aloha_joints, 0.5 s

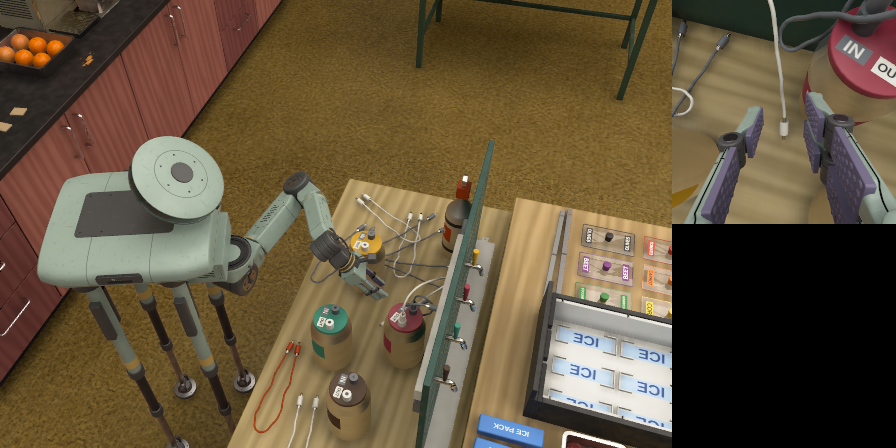R joints -59 96 61 136 101 94 -71, 663 -63 209, 61 -6 -79, -10 -100 0, 37. Torso joints 539. Base. Camera 550 -1235 1822, 0 67 -75, 100 -4 -4
[-1.028, 1.679, 1.057, 2.376, 1.755, 1.640, -1.234, 0.31, 0.539, 0.000, 0.000, 0.000]

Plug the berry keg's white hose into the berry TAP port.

[-1.002, 1.569, 1.298, 2.360, 1.838, 1.606, -1.229, 0.31, 0.540, 0.000, 0.000, 0.000]
